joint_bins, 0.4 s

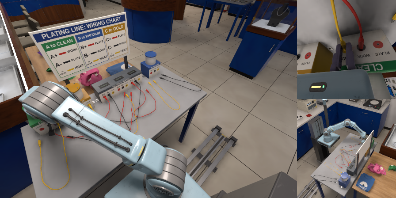R joints -31 56 -11 76 -5 40 11, 675 258 60, 26 0 -97, 1 100 0, 10. Torso joints 547. Base. Camera -1 132 715, 52 -45 -72, -65 -76 0

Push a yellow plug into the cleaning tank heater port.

126 126 127 132 129 125 130 90 128 128 128 128
